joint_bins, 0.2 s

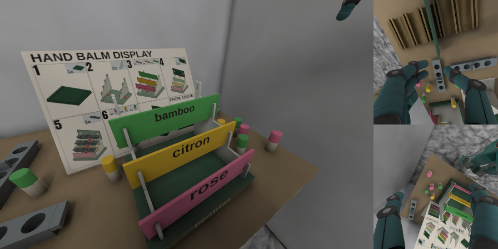R joints 100 120 -72 129 -63 95 91, 268 -400 344, 1 1 -100, -54 84 0, 126, tips 0 -75 146, 12 74 147, -12 74 147. L joints 97 85 -90 99 -75 83 12, 442 377 226, -7 1 -100, 94 -34 -7, 29, tips 0 24 145, 12 -22 147, -12 -22 147. Torso joints 479. Base. Head -30 33. Camera 185 -44 293, 73 -42 -55, -50 -87 0

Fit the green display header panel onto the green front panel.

128 128 128 128 128 128 128 255 128 128 128 128 128 128 128 128 128 119 136 124 104 131 123 129 59 128 128 128 128 128 128 128 128 128 128 128 128 128 128 128
